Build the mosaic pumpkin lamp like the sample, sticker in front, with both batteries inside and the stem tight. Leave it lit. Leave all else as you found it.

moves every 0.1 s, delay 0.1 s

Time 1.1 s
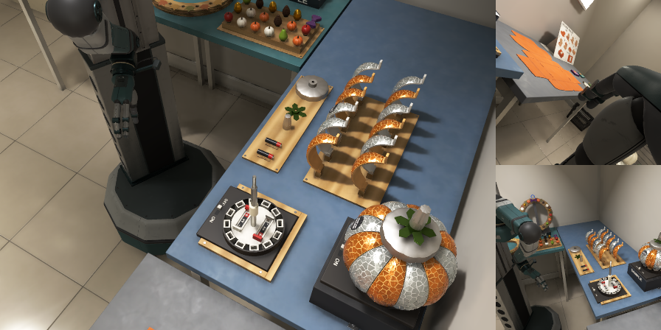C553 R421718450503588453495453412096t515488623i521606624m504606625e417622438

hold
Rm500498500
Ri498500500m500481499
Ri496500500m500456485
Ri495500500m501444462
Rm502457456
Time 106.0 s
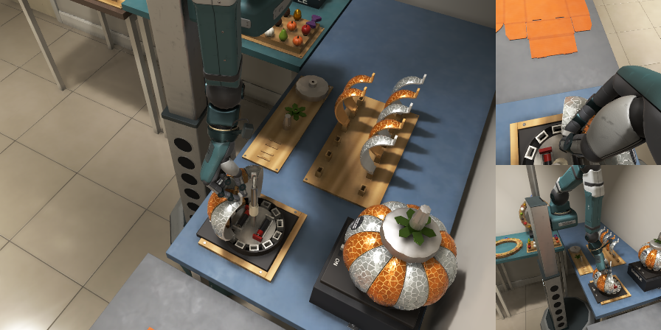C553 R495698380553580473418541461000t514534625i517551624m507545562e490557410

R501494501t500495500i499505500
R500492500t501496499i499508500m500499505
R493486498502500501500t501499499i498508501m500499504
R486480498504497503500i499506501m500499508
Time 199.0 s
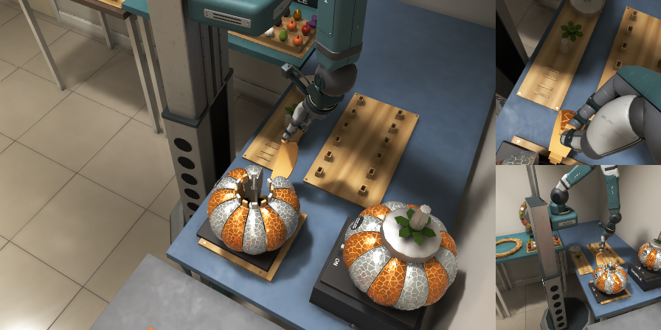C553 R524690416445581481551551570000t516540624i516556626m507545563e531549423

R491505486504498499500
R494504491
R498502496
hold
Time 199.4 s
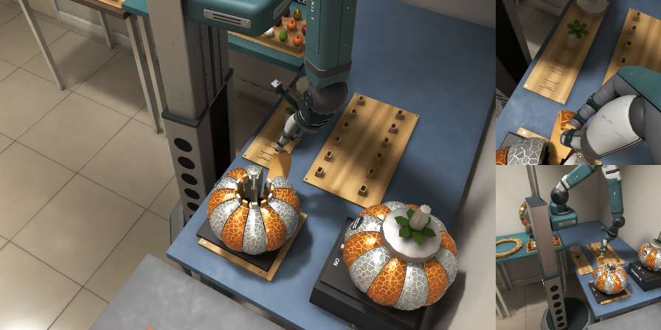C553 R520693410446583484550546573000t516540624i516556626m507545563e527552418

hold
hold
R500503500
R499506500500500500500
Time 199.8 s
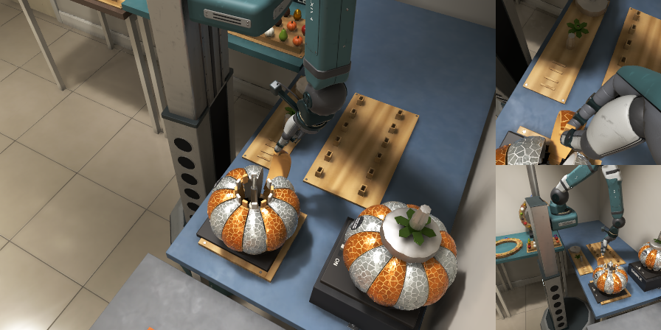C553 R520693410446583484550546573000t516540624i516556626m507545563e527552418

R500507500
R500506500
R500503500
R500501500
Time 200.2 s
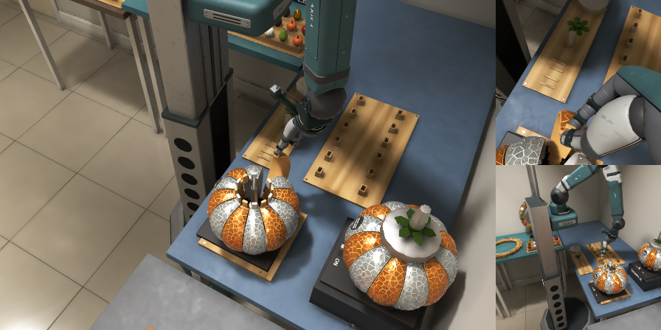C553 R520695410446583484550546573000t516540624i516556626m507545563e527555417

hold
hold
R498500498
R496501494501499499500
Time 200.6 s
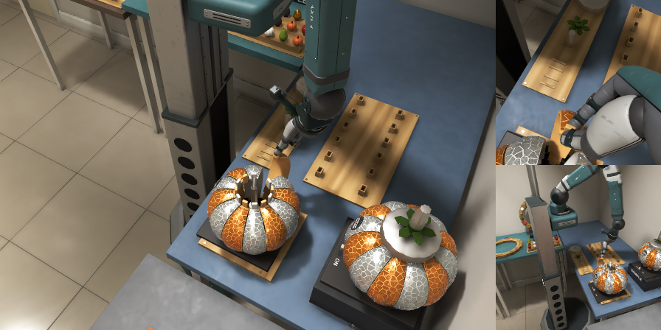C553 R520696410446583484550546573000t516540624i516556626m507545563e527555416

R494499489
R492498484501500498500
R490499482501499498500
R490499482500499498500
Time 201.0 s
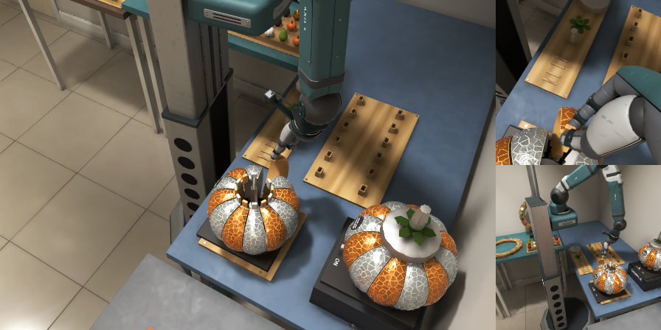C553 R517695406448584485550544574000t516539624i517555626m507545563e524555415

R491501483500500498500
R492502485500500498500
R494503488
R495504490500499499500
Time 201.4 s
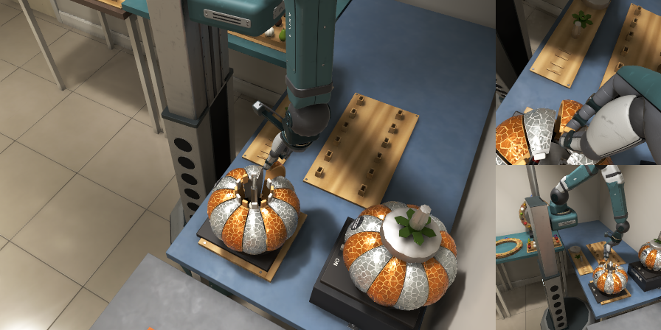C553 R513694398451586485551542575000t515537625i517554625m507545563e519556413

R496505491500499499500
R496507492
R496508493500500499500
R497508494
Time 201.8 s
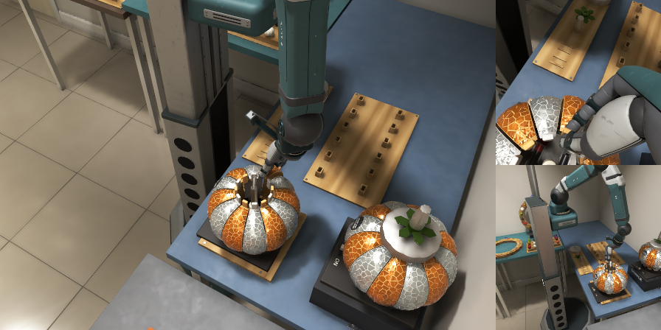C553 R511696394452587485551541575000t515537625i517553625m507545563e516558411

R499505497
R501502499
hold
Rt503513496i501492497
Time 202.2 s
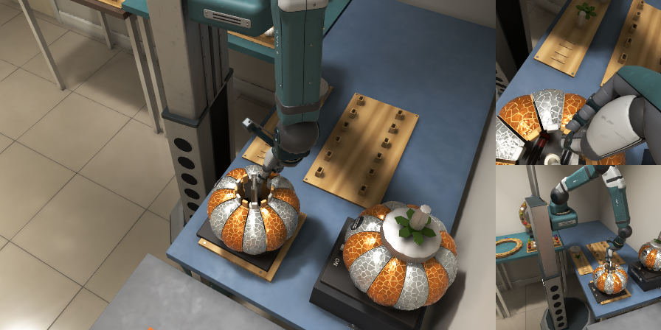C553 R510698392453587485551541575000t515536625i517553625m507545563e516560409

Rt502510497i500494498
R501500500t501503499i500498499
R501499501t500499500i500501500
R501497501500500500500t500497500i500503500
R501495500t500495500i500505500
R500494500t500495499i499507500m500500502
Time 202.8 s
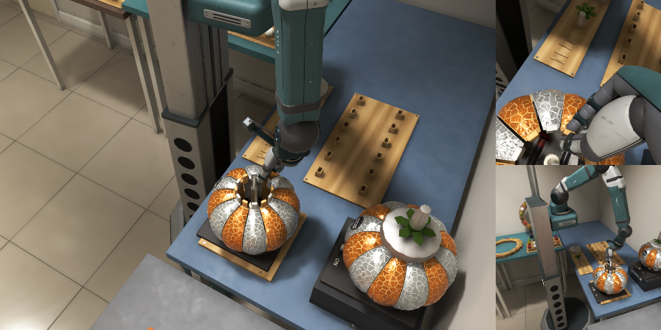C553 R510698393453587485551541575001t514534625i516555625m507545563e516560410

R500492501t501497499m500499507
R502485504500498500500t501500500m500499505
R505480510501496500500
R512488526502490499500t500501500m500499504
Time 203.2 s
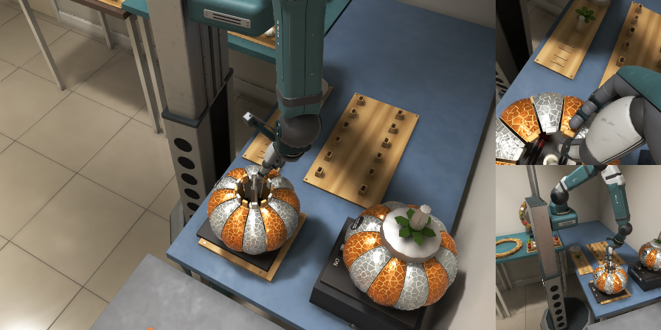C553 R510694393453587484551541576008t515530624i516562625m507544568e516556412

R519500542503484499500
R522507550504480499500
R522508552505477498500m499500502
R521509553505474498500m499501502
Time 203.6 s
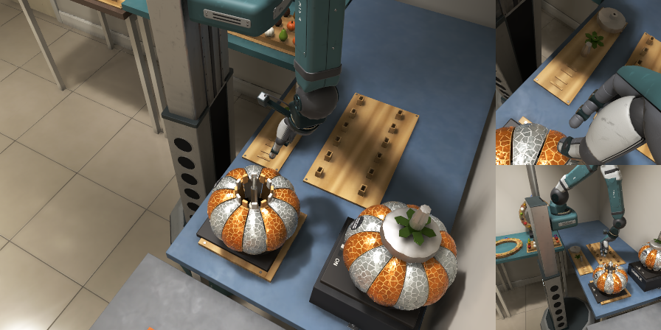C553 R518692409459588478533537587006t515531624i516562625m507542572e524552418

R520510553505472498500t500498500i499502500
R518512552506469498500
R516514552506466499500t500495500i500505500
R515516551507464499500i500504500m500500501
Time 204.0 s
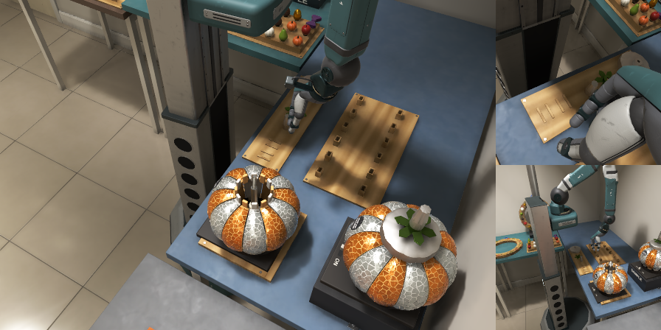C553 R529697433472591470493530595009t515530624i515564625m506543574e544553427

R513518550507461499500t500494500i500506500
R512520550507458500500t501494500i500506500
R512522550508455501500i500505500
R512522549508454502500t500494500i500505500
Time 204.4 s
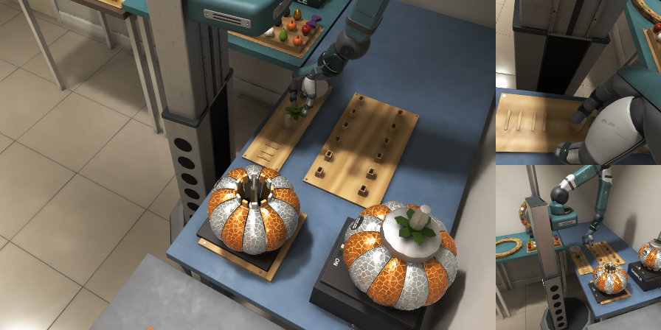C553 R536704456491594468440521577018t515524624i515570625m506543574e568562449

R513521549508454503500t500495500i500505500
R514519549507455504500
R516517550506458504500
R517516551506461505500
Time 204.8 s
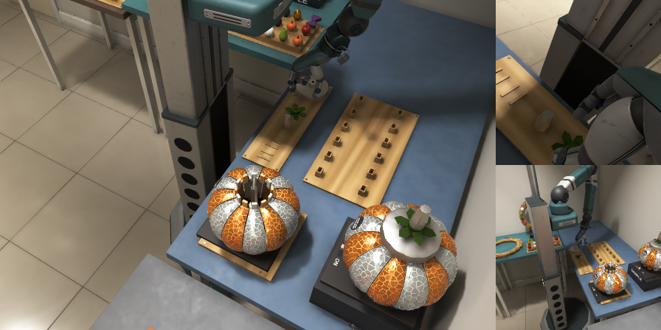C553 R543714479506597477403511522026t515518624i515576625m506543574e580573489

R518515551505465506500t500499500
R518514549505470506500
R516514544504476506500
R511518529503485504500
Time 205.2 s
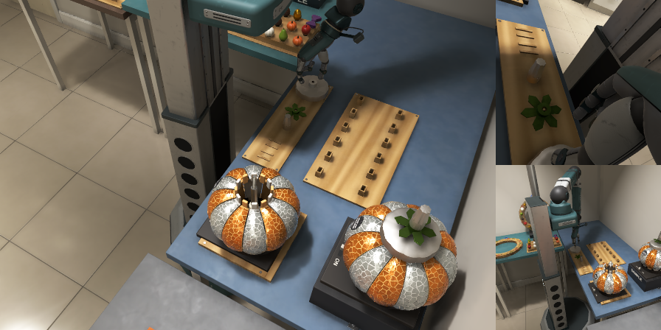C553 R550720502507599488405503469028t515517624i515576625m506543574e573580521

R506520514502493502500
R503513503
hold
R500500499
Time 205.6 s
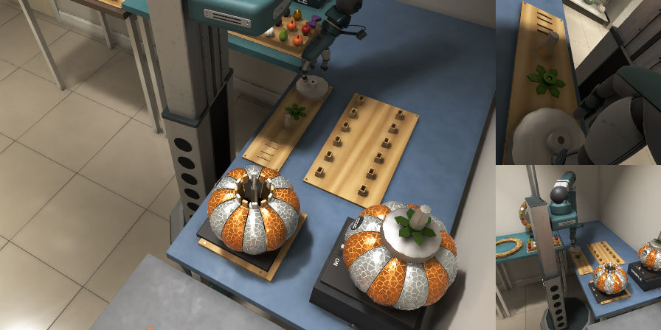C553 R553727511504600491411499455028t515517624i515576625m506543574e570588529

hold
R500501500t500503500i500497500
R500506500500500500500t500505500i500496500m500500499
R500512501500499500500t500503500i500497500m500501500
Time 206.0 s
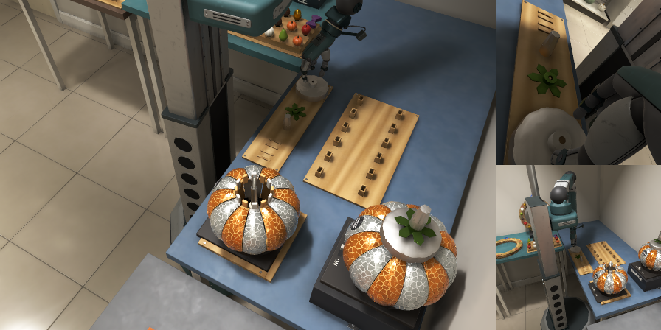C553 R553728511504600491411500455027t515518624i515576625m506543574e571588529

R500513501t500505499i500496499m500500499
R499512500t500501500i499500500m500500501
R500507500t500505499i500495499m500500499
Rt500498501i500501501m500500501
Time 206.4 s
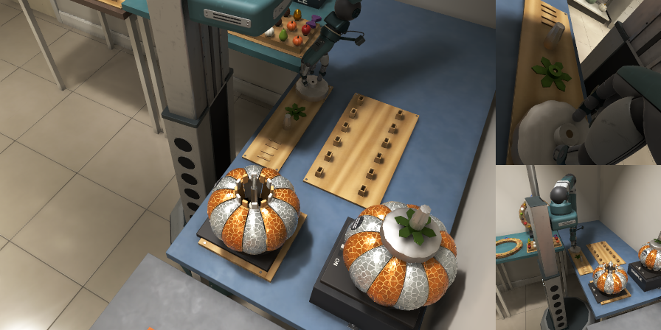C553 R553733511504600491411500454020t515522624i515572625m506543574e571593529

hold
Rt500503501i500497501m500500501
Rt500505500
Rt500506500i500494500
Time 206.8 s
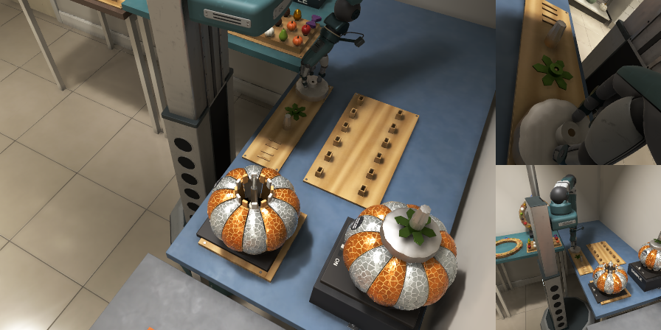C553 R553734511504600491411500454019t515523625i516571626m506543574e571593529

Rt500506500i500493500
Rt500505500i500494500
Rt500500499i500493500
Rt500504499i500495499
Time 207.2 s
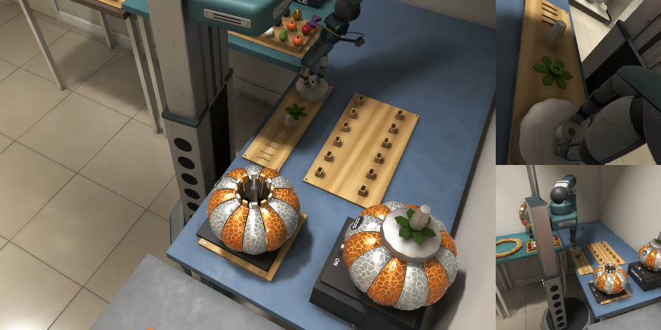C553 R553733511504600491411500454011t515528625i515565626m506543574e571593529

Rt500510497i501490496m500500497
Rt501517495i502486494
Rt502518495i503485495m500500497
Rm500500497
Ri502485495m500500497
